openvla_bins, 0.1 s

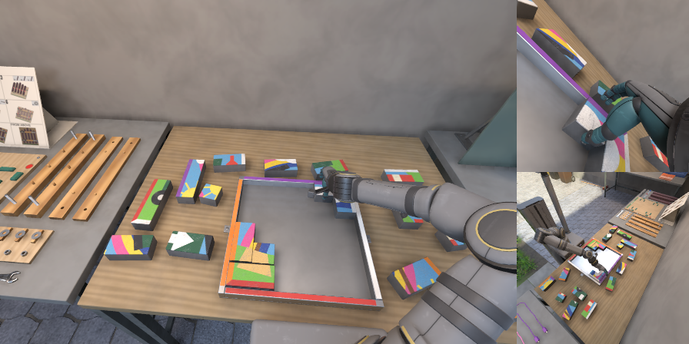R 215 46 821, 2 53 85, 8 -85 53, 68, tips 12 -1 104, 18 79 105, 3 79 105. Base. Camera 670, 0 -70 -71

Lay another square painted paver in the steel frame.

128 128 127 128 128 128 206 128 128 128 128 128 128 128 128 128 128 128 128
